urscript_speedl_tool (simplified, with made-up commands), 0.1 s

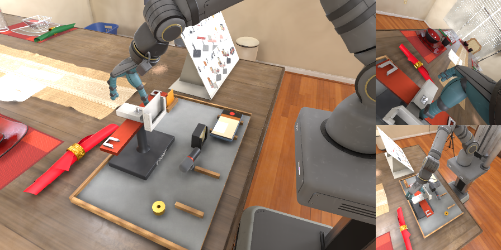R -137 318 478, 4 100 -1, -93 4 37, 81, tips 13 -7 104, 17 86 105, 3 86 105. Base. Camera 515, 1 64 77, 100 -2 0

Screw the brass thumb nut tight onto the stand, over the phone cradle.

speedl(in_tool([-0.009, -0.005, -0.071, 0.00, 0.00, 0.00]), a=5)
rq_move(0)
set_thumb([0.000, 0.000, 0.000])
set_index([0.000, 0.000, 0.000])
set_middle([0.000, 0.000, 0.000])
set_base([0.000, 0.000, 0.00])
